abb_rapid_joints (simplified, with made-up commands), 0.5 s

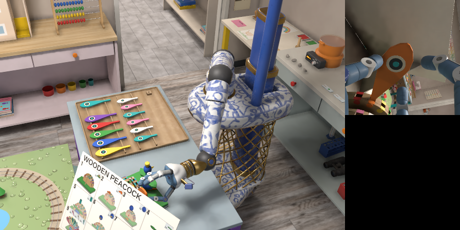R joints -60 64 -3 74 56 -62 13, 603 529 160, 98 20 0, 14 -69 71, 57, tips 0 -39 147, 31 19 147, -29 17 146. Torso joints 481. Base. Camera 835 1339 1140, -29 -73 -62, -94 35 2
MoveAbsJ [-59.7,64.2,-2.5,73.6,56.5,-61.5,12.6], v10, fine, tool0;
g_MoveTo 56.8;
Set_thumb [0.0,-38.8,146.8];
Set_index [31.4,19.0,146.7];
Set_middle [-29.4,16.5,146.4];
Set_torso [481.2];
Set_base [0.0,0.0,0.0];

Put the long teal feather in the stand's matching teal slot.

MoveAbsJ [-57.5,43.0,3.0,99.3,55.6,-56.9,25.9], v300, fine, tool0;
g_MoveTo 58.9;
Set_thumb [0.0,-37.8,146.8];
Set_index [31.6,19.0,146.7];
Set_middle [-32.4,18.5,146.4];
